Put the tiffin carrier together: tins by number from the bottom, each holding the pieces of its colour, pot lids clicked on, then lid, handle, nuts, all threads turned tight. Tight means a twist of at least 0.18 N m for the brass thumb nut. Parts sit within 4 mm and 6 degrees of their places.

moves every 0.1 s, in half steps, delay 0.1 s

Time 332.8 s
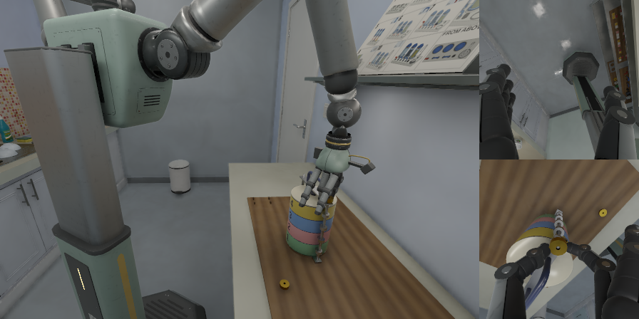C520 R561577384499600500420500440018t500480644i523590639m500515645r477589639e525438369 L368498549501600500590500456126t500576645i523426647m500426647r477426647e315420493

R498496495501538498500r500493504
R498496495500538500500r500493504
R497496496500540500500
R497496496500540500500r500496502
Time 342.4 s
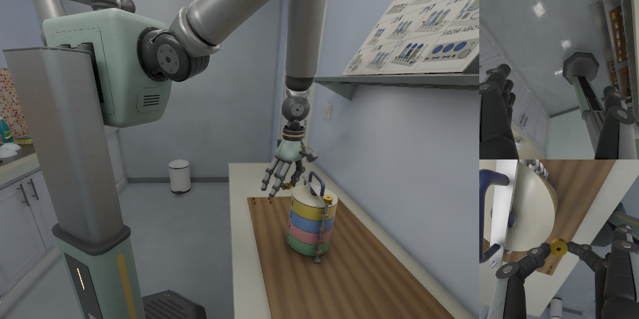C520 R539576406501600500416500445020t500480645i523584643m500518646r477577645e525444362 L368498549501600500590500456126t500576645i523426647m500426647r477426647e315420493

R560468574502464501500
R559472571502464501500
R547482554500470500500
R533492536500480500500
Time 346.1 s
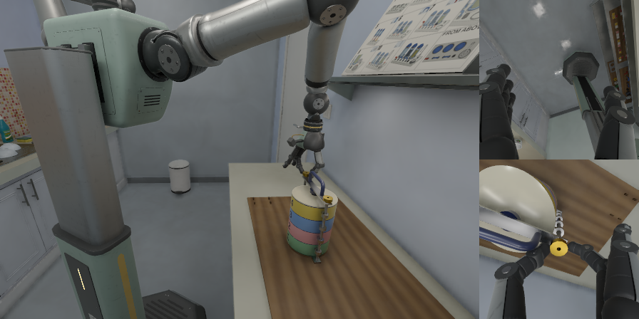C520 R558575424499600500447500585024t500478645i523583644m500520646r477582643e537463365 L368498549501600500590500456126t500576645i523426647m500426647r477426647e315420493

Rm500501501
R498494499t500499500
R498490499
R498480499t500499501
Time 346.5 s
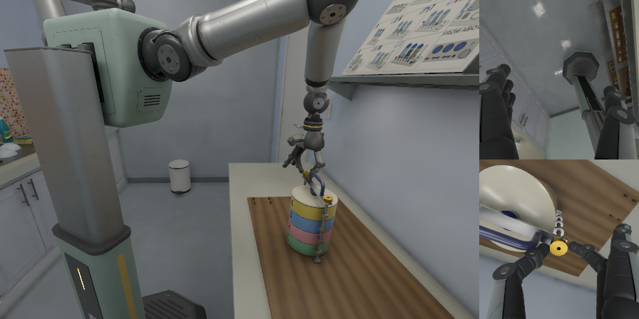C520 R558574424499600500446500584026t500477644i523583644m500521647r477582643e536463365 L368498549501600500590500456126t500576645i523426647m500426647r477426647e315420493

R498474499i500510494r500508495
R498480499i500514490r500514492
R496492498i500512492r500513491
Ri500514489r500512491
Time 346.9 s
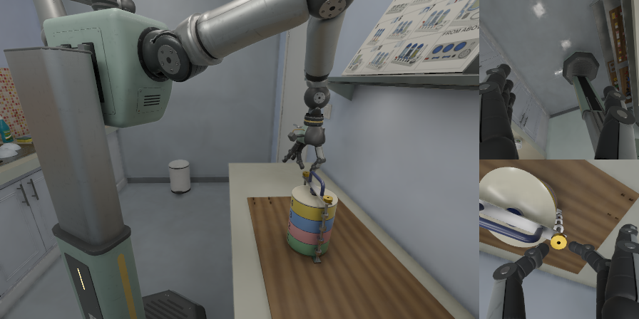C520 R558571424500600500446500584027t500476645i523591639m500521647r477595636e535461364 L368498549501600500590500456126t500576645i523426647m500426647r477426647e315420493

Rr500505496
R498498499500492500500t500502500i500508493m500498500r500508493
R496498498500454500500t500505500m500495500r500507494
R496498498501412498500t500505500m500495500
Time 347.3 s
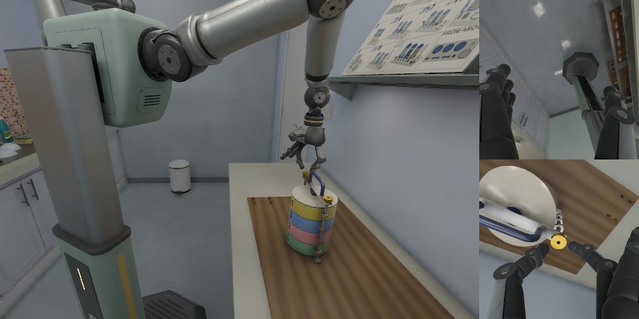C520 R558571424499600500440500580026t500477645i523599633m500521647r477599633e535461364 L368498549501600500590500456126t500576645i523426647m500426647r477426647e315420493

R496498498501396498500t500505500m500495500
R497498496499392497500t500503499m500496498
R497498496498390499500t500511496i500501499m500484493r500499501
R496498498500392500500t500502500i500504497m500499500r500500499
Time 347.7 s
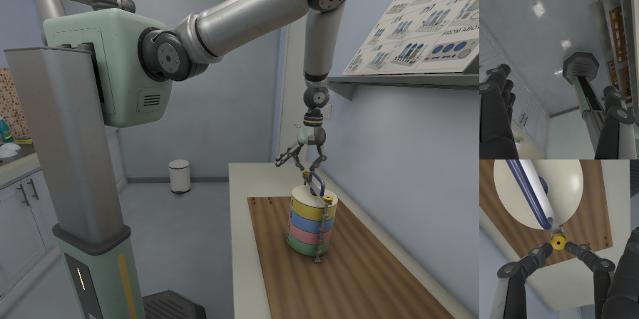C520 R558571424500600500401500513014t500482645i523599632m500514646r477602630e535458366 L368498549501600500590500456126t500576645i523426647m500426647r477426647e315420493

R499498497500392500500t500506498i500502498m500493498r500499501
R499498497500390500500t500497502i500504496m500507504r500501499
R498498499500392500500m500505502r500504497
R497500496499398497500r500503497
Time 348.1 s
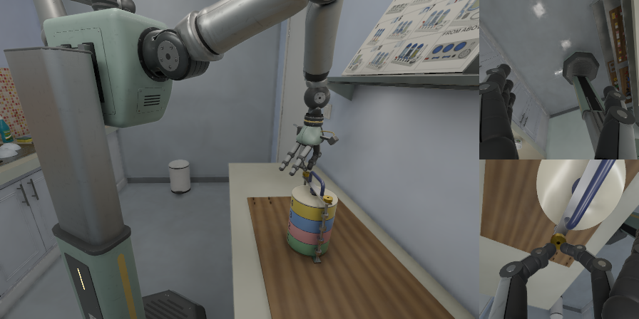C520 R558571424500600500423499436007t500486644i523601630m500510645r477600631e535454368 L368498549501600500590500456126t500576645i523426647m500426647r477426647e315420493

R496508498501438498500
R498514499500486500500
R498510499500544500500
R498502499500588500500
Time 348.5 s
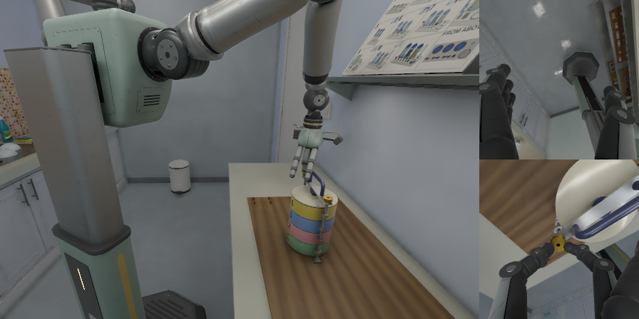C520 R558573424500600499447500415012t500484645i523603629m500514646r477603629e535453370 L368498549501600500590499456126t500576645i523426647m500426647r477426647e315420493

R496502498502606501500
R496502498502610501500
R496500498500612500500
R498500499500612500500
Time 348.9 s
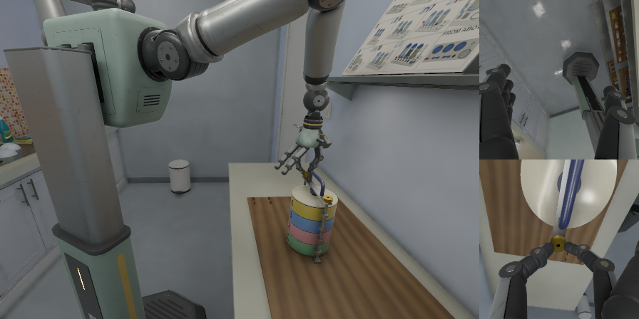C520 R558573424500600500402500478013t500484645i523603629m500515646r477603629e535457367 L368498549501600500590499456126t500576645i523426647m500426647r477426647e315420493

R498500499500612500500m500500501
R498500499502610501500t500501500
R498500499502612501500
R498500499500604500500m500499500
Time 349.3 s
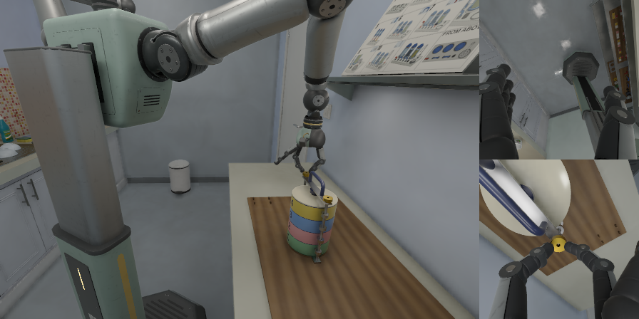C520 R558573424500600500425500566013t500484645i523603629m500515647r477603629e536461365 L368498549501600500590499456126t500576645i523426647m500426647r477426647e315420493

R498494499500566500500
R498486499500516500500
R497488496500458500500
R496494498500414500500
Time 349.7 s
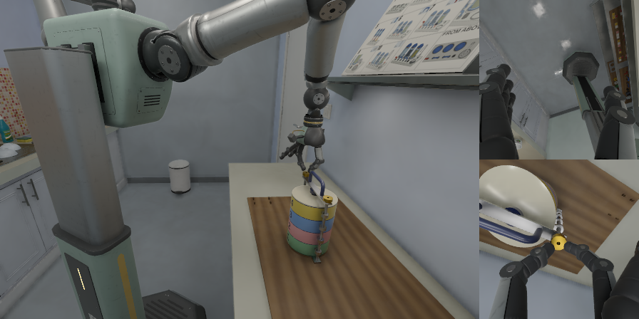C520 R558571424500600500435500576012t500484645i523603629m500514647r477603629e535461364 L368498549501600500590500456126t500576645i523426647m500426647r477426647e315420493

R495496497500394500500
R496496498498390499500t500499500e499480511
R497498496498390499500
R497500496500390500500
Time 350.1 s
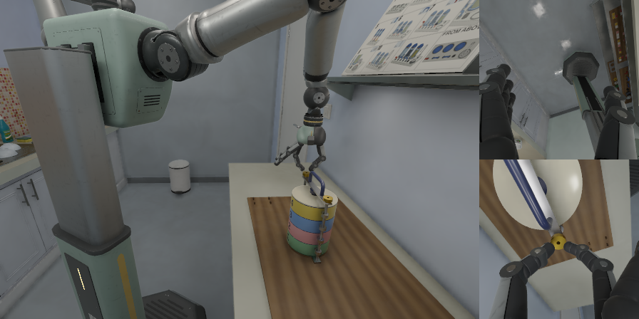C520 R557571424500600499400500504012t500484645i523603629m500514647r477603629e535457366 L368498549501600500590500456126t500576645i523426647m500426647r477426647e315420493

R499498497500390500500
R499498497500390500500
R498498499501390498500
R499500497501400498500
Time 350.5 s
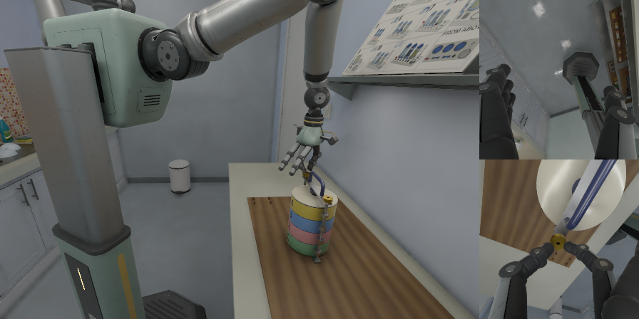C520 R558571423500600500423500437013t500483645i523603629m500514647r477603629e535454368 L368498549501600500590500456126t500576645i523426647m500426647r477426647e315420493

R496506498500436500500
R498512499500486500500
R498510499500544500500
R496504498500588500500
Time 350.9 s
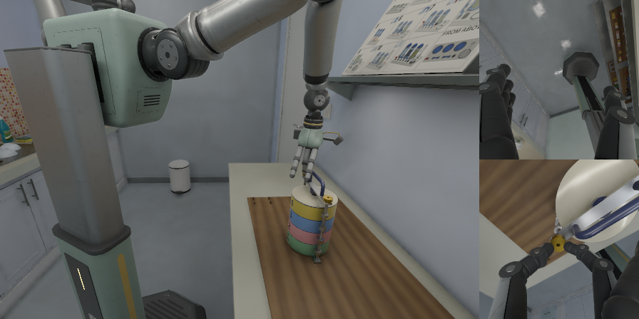C520 R558573424500600500447500415013t500483645i523603629m500514647r477603629e535453370 L368498549501600500590500456126t500576645i523426647m500426647r477426647e315420493

R496502498500608500500
R498500499500612500500t500501500m500501500
R497502501500614500500
R497502501500614500500
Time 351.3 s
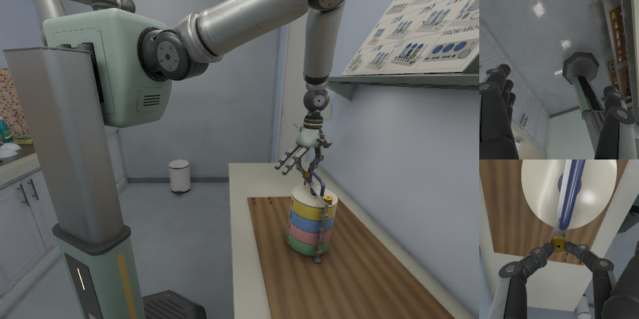C520 R558573424500600500402500478013t500484645i523603629m500515647r477603629e535457367 L368498549501600500590499456126t500576645i523426647m500426647r477426647e315420493

R498500499502610501500
R498500499502612501500
R498500499500612500500m500499500
R498500499500604500500
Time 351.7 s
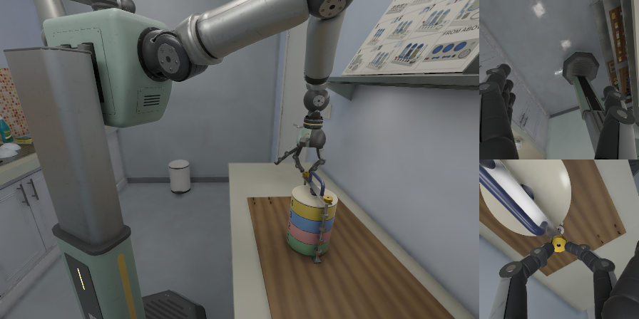C520 R558573424500600500425500566013t500484645i523603629m500515647r477603629e536462365 L368498549501600500590499456126t500576645i523426647m500426647r477426647e315420493

R496500498500566500500
R496500498500524500500
Rm500498500
hold
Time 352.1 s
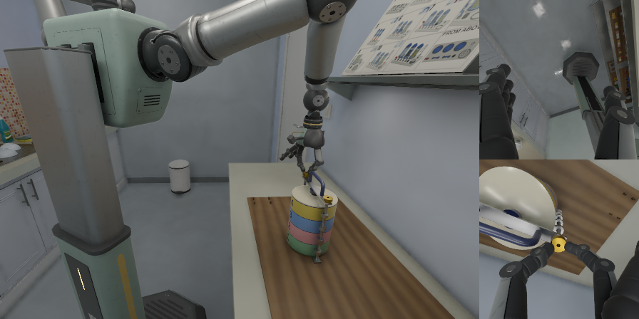C520 R558573424500600500447500585013t500484645i523603629m500515647r477603629e536463364 L368498549501600500590500456126t500576645i523426647m500426647r477426647e315420493

hold
R498494499
R498488499500492500500
R497488496500454500500
R495494496500414500500m500501500
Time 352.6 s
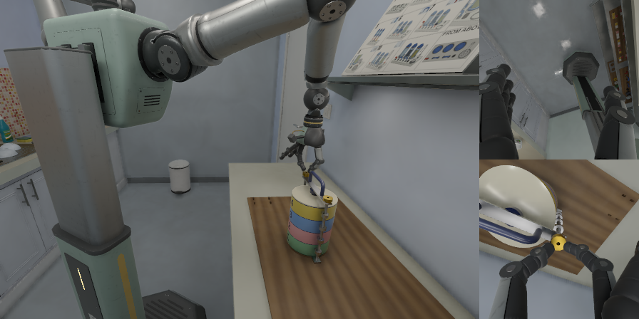C520 R558571424500600500441500581012t500484645i523603629m500514647r477603629e536462364 L368498549501600500590500456126t500576645i523426647m500426647r477426647e315420493

R495498497500394500500m500501500
R496498498500390500500
R498498499500390500500
R498498499501392498500e499480515
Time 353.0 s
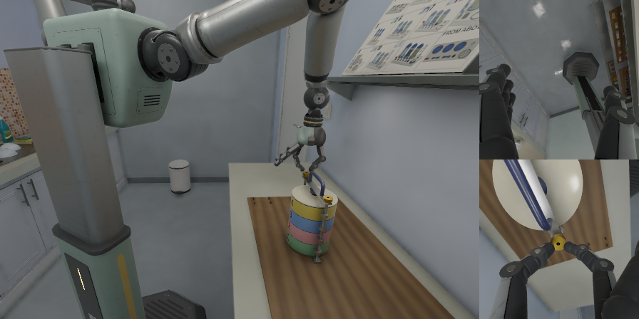C520 R558571424499600500400500505012t500484645i523603629m500514647r477603629e535458366 L368498549501600500590500456126t500576645i523426647m500426647r477426647e315420493

R497498496499390497500
R497498496498390499500
R499498497500390500500
R499498497500396500500
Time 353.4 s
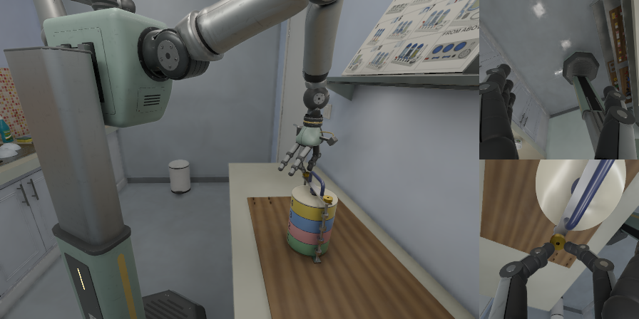C520 R558571424500600499423500436012t500484645i523603629m500514647r477603629e535454368 L368498549501600500590500456126t500576645i523426647m500426647r477426647e315420493

R496508498500438500500
R498514499500486500500
R499510497500544500500
R497504496500588500500t500499500
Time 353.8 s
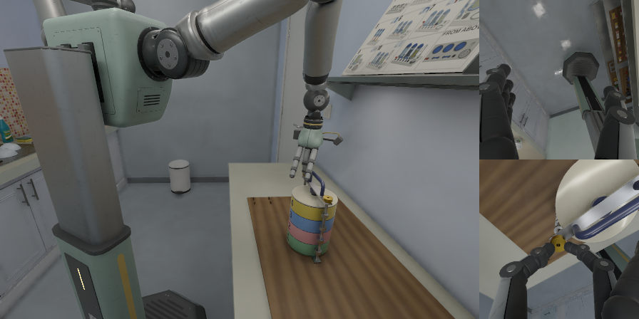C520 R558573424500600500440500420012t500485645i523603629m500515647r477603629e535454370 L368498549501600500590499456126t500576645i523426647m500426647r477426647e315420493

R497504496500606500500
R499504497500612500500
R499504497502614501500t500499501
R497504496502614501500
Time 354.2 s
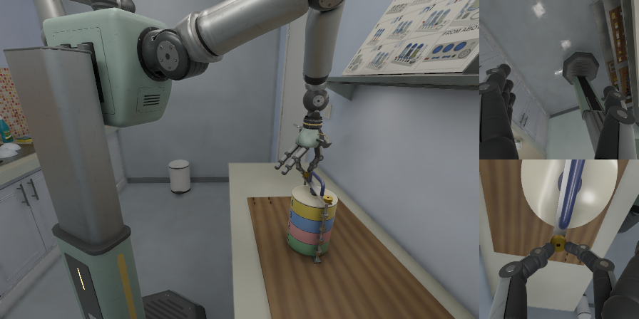C520 R558573424500600500401500488012t500485644i523603629m500515647r477603629e536458367 L368498549501600500590499456126t500576645i523426647m500426647r477426647e315420493

R496504498500612500500t500498501m500499500
R498504499499612502500t500498501
R499504497501612503500
R497502496500604500500t500498501
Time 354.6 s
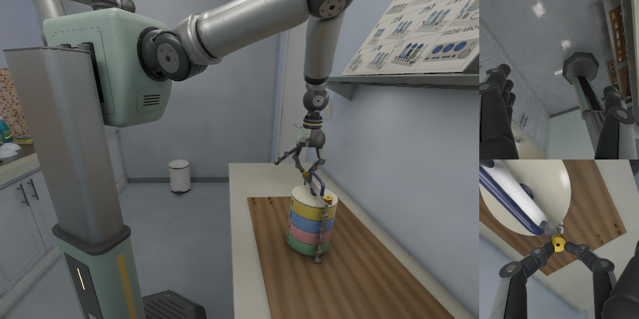C520 R558573424500600500418500557013t500484645i523603629m500515647r477603629e536461365 L368498549501600500590499456126t500576645i523426647m500426647r477426647e315420493

R497494496500566500500m500499500
R497488496500516500500
R496488498500460500500
R496494498500414500500t500501500
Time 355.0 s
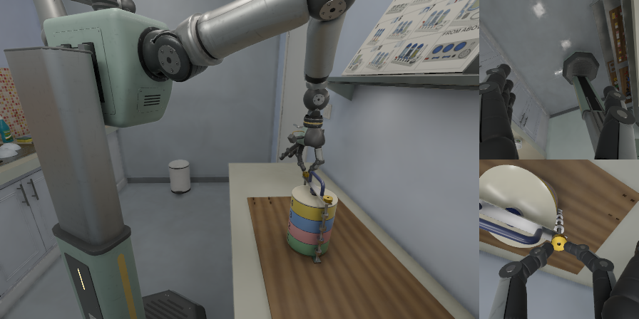C520 R558571424500600500435500576013t500483645i523603629m500514647r477603629e536461364 L368498549501600500590500456126t500576645i523426647m500426647r477426647e315420493

R496496498500394500500
R496498498498390499500
R496498498498392499500
R497498496500390500500
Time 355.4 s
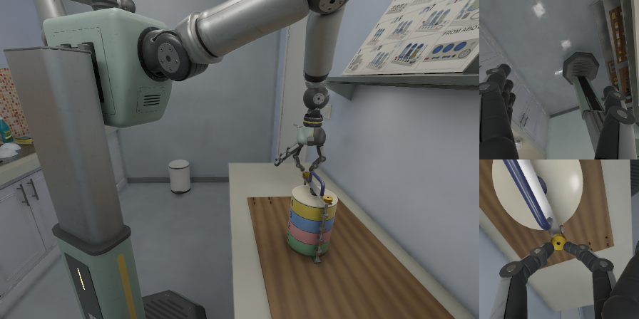C520 R558571424500600500400500505012t500484645i523603629m500514647r477603629e535458366 L368498549501600500590500456126t500576645i523426647m500426647r477426647e315420493

R497498496500388500500e497478514
R499498497500390500500
R499498497500390500500
R499500497501398498500
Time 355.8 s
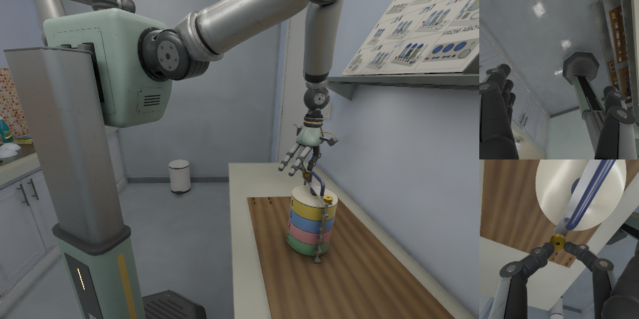C520 R558571423500600500430500428012t500484645i523603629m500514647r477603629e535453369 L368498549501600500590500456126t500576645i523426647m500426647r477426647e315420493

R496508498501438498500
R498512499500484500500
R498510499500544500500
R498506499500588500500
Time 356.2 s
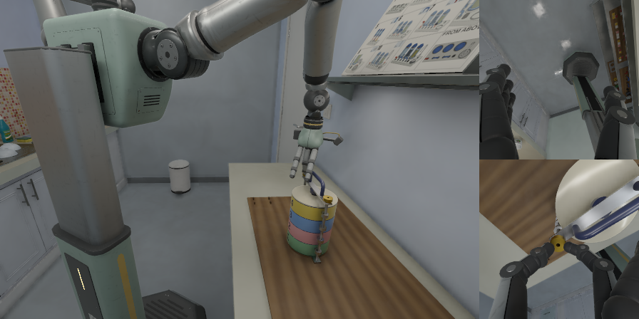C520 R558573424500600500441500419012t500484645i523603629m500514646r477603629e535454370 L368498549501600500590499456126t500576645i523426647m500426647r477426647e315420493

R498504499500608500500m500501500
R498504499500612500500
R498506499502612501500
R498504499502612501500t500499500m500500501
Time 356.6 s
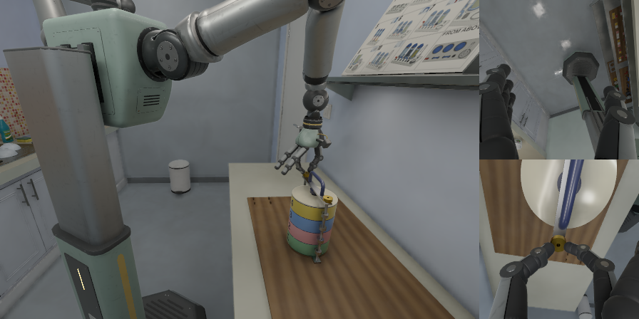C520 R558573424500600500401500489012t500485645i523603629m500515646r477603629e536458367 L368498549501600500590499456126t500576645i523426647m500426647r477426647e315420493

R496504498500612500500
R498504499500612500500
R499504497502612501500t500499500
R499504497502604501500
